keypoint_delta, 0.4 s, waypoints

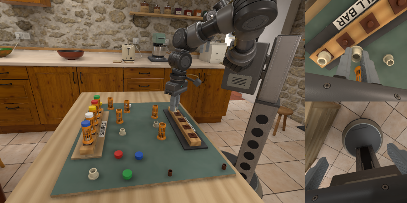R 362 78 1147, 0 100 0, 58 0 82, 110. L 111 294 651, -1 100 0, -64 -1 -77, 18. Base. Camera 1222, 2 38 92, 100 -5 0

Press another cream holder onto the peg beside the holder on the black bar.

R500500500 L520503512513500514491499488 B500500500
